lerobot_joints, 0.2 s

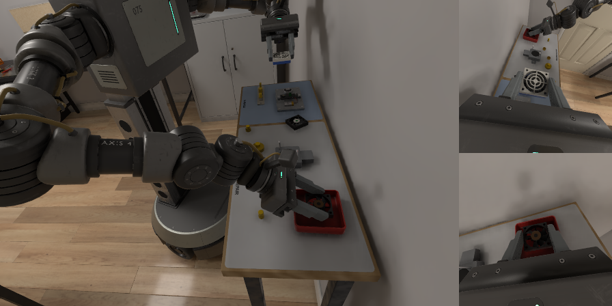R joints 85 53 -111 103 -12 -31 -77, 672 -297 40, 78 23 -58, 28 -96 0, 49. L joints 65 44 -51 129 -59 -9 -86, 485 80 186, 30 -80 -53, -94 -35 0, 50. Torso joints 692. Base. Camera 693 -612 461, -41 63 -66, 89 43 -15
{"right_j1.pos": 85.0, "right_j2.pos": 52.8, "right_j3.pos": -111.2, "right_j4.pos": 102.6, "right_j5.pos": -12.3, "right_j6.pos": -30.9, "right_j7.pos": -77.3, "right_grip.pos": 45, "left_j1.pos": 64.8, "left_j2.pos": 44.1, "left_j3.pos": -50.8, "left_j4.pos": 129.0, "left_j5.pos": -59.4, "left_j6.pos": -8.7, "left_j7.pos": -85.9, "left_grip.pos": 45, "t1.pos": 692.1, "forward.pos": 0.0, "left.pos": 0.0, "turn_left.pos": 0.0}

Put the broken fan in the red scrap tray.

{"right_j1.pos": 82.9, "right_j2.pos": 52.3, "right_j3.pos": -111.5, "right_j4.pos": 101.4, "right_j5.pos": -9.6, "right_j6.pos": -30.9, "right_j7.pos": -79.0, "right_grip.pos": 42, "left_j1.pos": 64.8, "left_j2.pos": 44.1, "left_j3.pos": -50.7, "left_j4.pos": 129.1, "left_j5.pos": -59.4, "left_j6.pos": -8.6, "left_j7.pos": -85.9, "left_grip.pos": 43, "t1.pos": 692.1, "forward.pos": 0.2, "left.pos": 0.0, "turn_left.pos": 0.0}
